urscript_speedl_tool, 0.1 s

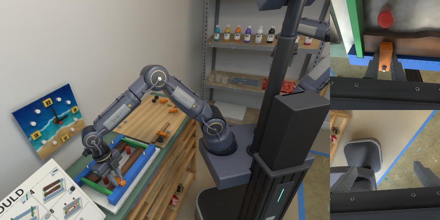R 628 455 1048, 0 100 0, 98 0 20, 110. L -242 659 488, 24 96 -12, 46 0 89, 21. Base. Camera 1591, -4 56 83, 100 7 0

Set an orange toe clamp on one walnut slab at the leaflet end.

speedl(in_tool([0.000, 0.000, 0.000, 0.00, 0.00, 0.00]), a=5) # right
rq_move(0) # right
speedl(in_tool([0.000, 0.000, 0.000, 0.00, 0.00, 0.00]), a=5) # left
rq_move(181) # left
set_base([0.000, 0.000, 0.00])
